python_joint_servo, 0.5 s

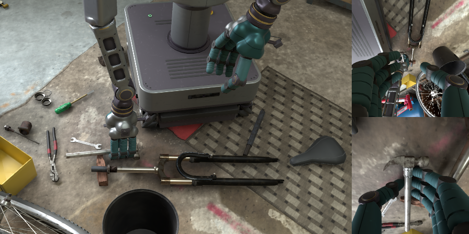R joints 47 117 -4 54 37 -17 -90, 405 -374 33, 10 -10 -99, 99 10 9, 19, tips 0 -32 232, 37 16 235, 0 15 235, -37 14 235. L joints 32 80 32 115 70 -37 85, 499 -13 514, 0 -29 -96, 100 -6 2, 59, tips 0 45 232, 37 -41 234, 0 -42 235, -37 -41 234. Torso joints 14. Camera 1372 -420 1402, -62 18 -76, 20 98 7
right.servo_j([0.824, 2.037, -0.065, 0.937, 0.652, -0.289, -1.568])
right.gripper.move(0.019)
right.move_thumb(0.000, -0.032, 0.232)
right.move_index(0.037, 0.016, 0.235)
right.move_middle(0.000, 0.015, 0.235)
right.move_ring(-0.037, 0.014, 0.235)
left.servo_j([0.560, 1.392, 0.559, 2.003, 1.217, -0.641, 1.477])
left.gripper.move(0.059)
left.move_thumb(0.000, 0.045, 0.232)
left.move_index(0.037, -0.041, 0.234)
left.move_middle(0.000, -0.042, 0.235)
left.move_ring(-0.037, -0.041, 0.234)
torso.move(0.014)

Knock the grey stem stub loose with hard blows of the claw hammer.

right.servo_j([0.845, 2.050, -0.047, 0.918, 0.609, -0.295, -1.562])
right.gripper.move(0.001)
right.move_thumb(0.000, -0.013, 0.225)
right.move_index(0.037, 0.005, 0.231)
right.move_middle(0.000, 0.004, 0.231)
right.move_ring(-0.037, 0.005, 0.230)
left.move_middle(0.000, -0.043, 0.235)
left.move_ring(-0.037, -0.042, 0.234)
